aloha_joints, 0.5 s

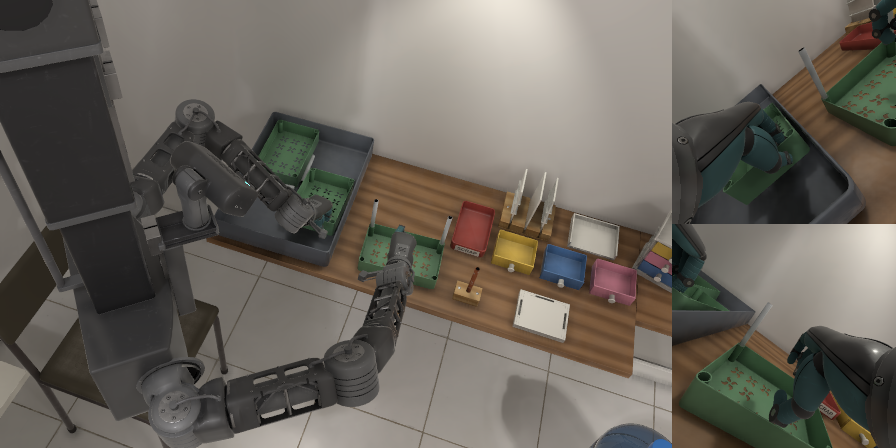R joints 97 12 -123 69 75 3 32, 689 98 83, 31 38 -87, 51 70 49, 28, tips 16 17 107, 16 77 108, 7 43 74, -10 40 66. L joints 93 53 -104 120 43 -93 110, 528 253 73, 10 8 -99, -77 -63 -13, 0, tips 15 -42 124, 20 -54 125, 4 -52 125, -13 -50 121. Torso joints 208. Base. Camera 61 -747 1500, 28 55 -79, 92 -38 6
[1.622, 0.927, -1.823, 2.101, 0.755, -1.623, 1.920, 0.00, 0.015, -0.042, 0.124, 0.020, -0.054, 0.125, 0.004, -0.052, 0.125, -0.013, -0.050, 0.121, 1.697, 0.207, -2.138, 1.211, 1.313, 0.046, 0.555, 0.29, 0.016, 0.017, 0.107, 0.016, 0.077, 0.108, 0.007, 0.043, 0.074, -0.010, 0.040, 0.066, 0.208, 0.000, 0.000, 0.000]

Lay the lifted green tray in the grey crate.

[1.627, 0.955, -1.876, 2.017, 0.676, -1.539, 1.873, 0.00, 0.016, -0.079, 0.102, 0.019, -0.027, 0.110, 0.005, -0.041, 0.118, -0.011, -0.047, 0.119, 1.698, 0.207, -2.139, 1.211, 1.314, 0.047, 0.556, 0.29, 0.015, 0.017, 0.107, 0.016, 0.077, 0.108, 0.007, 0.043, 0.074, -0.010, 0.040, 0.065, 0.208, 0.000, 0.000, 0.000]
